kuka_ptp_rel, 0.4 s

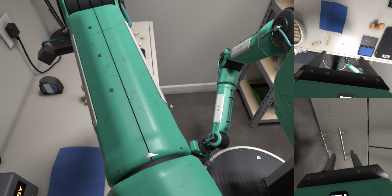R joints 6 39 -76 103 -35 -60 6, 361 -170 134, 70 2 -71, 71 0 71, 49. L joints 111 8 -90 78 -70 97 -108, 575 -60 758, 0 0 -100, 0 -100 0, 110. Torso joints 515. Camera 496 239 1117, 2 -63 -78, -100 4 -6

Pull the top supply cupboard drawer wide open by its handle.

R: PTP_REL {A1 2.20, A2 -3.61, A3 1.04, A4 -8.42, A5 0.69, A6 4.30, A7 0.89}
R: GRIP(36.5)
